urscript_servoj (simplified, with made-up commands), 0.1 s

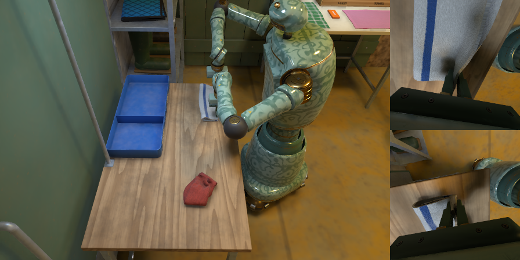R joints 119 30 -119 125 -112 77 -23, 406 -115 826, 0 0 -100, -100 -4 0, 9. L joints 90 36 -87 126 115 -113 39, 401 115 826, 0 0 -100, -100 -5 0, 10. Torso joints 213. Base. Camera 525 1145 1796, 0 -69 -72, -100 0 1
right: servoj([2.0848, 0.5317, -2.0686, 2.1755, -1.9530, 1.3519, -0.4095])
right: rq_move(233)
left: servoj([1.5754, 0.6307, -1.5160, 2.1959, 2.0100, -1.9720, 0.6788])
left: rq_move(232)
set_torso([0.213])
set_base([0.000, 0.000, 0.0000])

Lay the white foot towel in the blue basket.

right: servoj([2.1535, 0.5478, -2.0287, 2.1649, -1.8785, 1.4028, -0.4800])
right: rq_move(243)
left: servoj([1.6704, 0.6259, -1.4995, 2.1783, 2.1204, -1.9926, 0.6794])
left: rq_move(242)
